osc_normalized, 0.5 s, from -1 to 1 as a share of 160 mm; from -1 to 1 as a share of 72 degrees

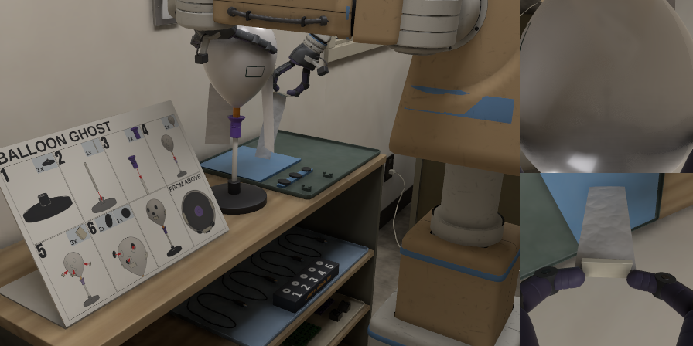R 605 -297 196, 48 24 -84, 22 90 38, 35, tips 0 -26 130, 0 25 131. L 542 -12 359, 16 -84 -52, 98 19 0, 126, tips 0 91 134, 0 -90 136. Base. Camera -241 1013 560, 53 -77 -36, -82 -57 0

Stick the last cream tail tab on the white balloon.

[0.080, 0.039, 0.072, 0.392, 0.114, -0.236, 0.68, 0.000, 0.000, 0.000, 0.000, 0.000, 0.000, 0.018, 0.006, 0.003, -0.001, 0.000, 0.270, -1.00, 0.000, 0.000, 0.000, 0.000, 0.000, 0.000, 0.000, 0.000, 0.000]
